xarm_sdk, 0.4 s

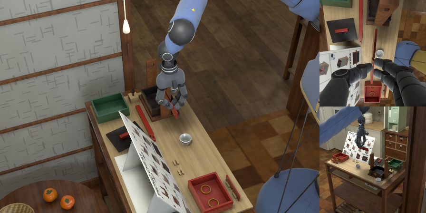R 766 9 253, -7 1 -100, -97 -25 6, 0, tips 0 -11 175, 15 11 177, -15 11 177. Base. Camera 951 1257 1478, -8 -71 -70, -99 12 -1
arm.set_servo_cartesian([766.4, 8.7, 253.1, 176.6, 1.7, -75.6])
arm.set_gripper_position(0)
arm.move_thumb(0.0, -11.0, 174.8)
arm.move_index(15.2, 11.2, 176.8)
arm.move_middle(-15.2, 10.6, 177.0)
base.move(0.0, 0.0, 0.0)

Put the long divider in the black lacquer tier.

arm.set_servo_cartesian([776.6, -84.8, 289.2, 176.2, 1.5, -75.6])
arm.move_thumb(0.0, 3.6, 167.3)
arm.move_index(15.2, 1.0, 171.8)
arm.move_middle(-15.2, -1.8, 171.9)
base.move(0.0, -0.1, 0.0)
